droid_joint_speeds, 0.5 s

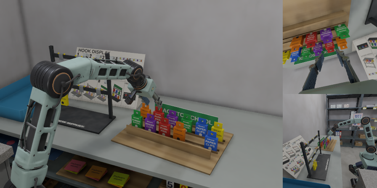R joints 18 17 6 91 8 33 -15, 677 -118 155, 64 -3 -77, 6 100 1, 52. Torso joints 191. Base. Camera -437 -622 780, 81 41 -43, 45 -89 -1

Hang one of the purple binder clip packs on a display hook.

[0.22, 0.27, 0.05, -0.24, 0.15, 0.00, -0.28, 0.63, 0.000, 0.000, 0.000, 0.000]
